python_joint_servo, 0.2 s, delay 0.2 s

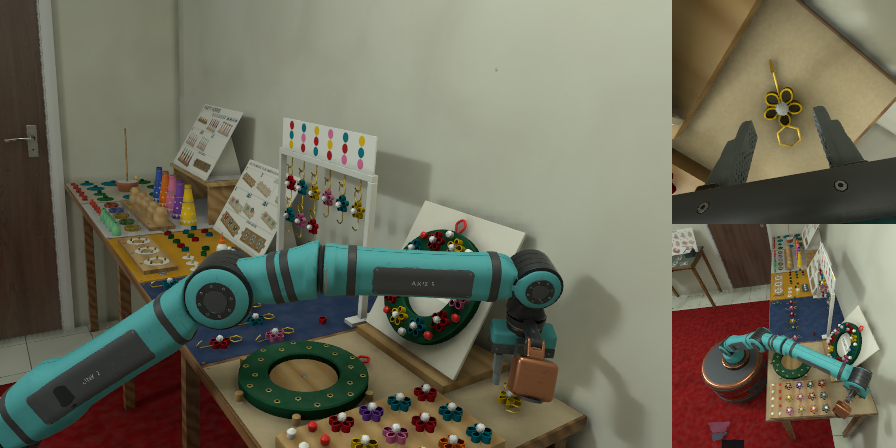R joints 35 46 42 10 89 96, 918 -560 56, 14 11 -98, 75 -66 3, 56. Base. Camera 91 -1139 601, 54 80 -26, 84 -54 6
arm.servo_j([0.616, 0.810, 0.730, 0.172, 1.551, 1.669])
arm.gripper.move(0.056)
base.move(0.000, 0.000, 0.000)

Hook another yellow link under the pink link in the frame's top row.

arm.servo_j([0.612, 0.830, 0.705, 0.175, 1.578, 1.690])
